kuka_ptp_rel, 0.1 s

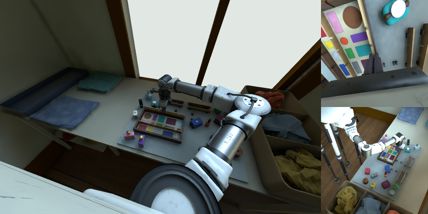R joints 39 97 -98 107 -85 80 -21, 708 120 74, 0 1 -100, 100 -2 0, 3. Torso joints 610. Base. Camera 245 20 621, 65 18 -74, 26 -97 0

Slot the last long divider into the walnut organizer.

PTP_REL {A1 0.22, A2 0.24, A3 0.94, A4 0.16, A5 0.43, A6 0.78, A7 -0.01}
GRIP(0.0)
